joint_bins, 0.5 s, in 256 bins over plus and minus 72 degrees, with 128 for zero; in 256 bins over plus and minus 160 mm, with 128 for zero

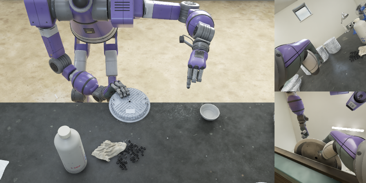R joints 43 -1 -54 79 9 51 -24, 435 204 27, 78 61 15, -25 8 96, 0, tips 17 46 121, 20 59 126, 3 56 124, -13 53 122. L joints -9 78 63 104 104 -38 -18, 539 451 218, 55 -15 -82, -79 21 -57, 0, tips 21 -44 80, 18 -48 125, 6 -44 74, -10 -40 67. Torso joints 259. Camera 1236 244 1003, -65 1 -76, 0 100 1

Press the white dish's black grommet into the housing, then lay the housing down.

128 128 128 126 128 129 128 0 128 128 128 128 128 128 128 130 130 128 128 128 128 128 128 128 128 128 128 0 128 128 128 128 128 128 128 128 128 128 128 128 128
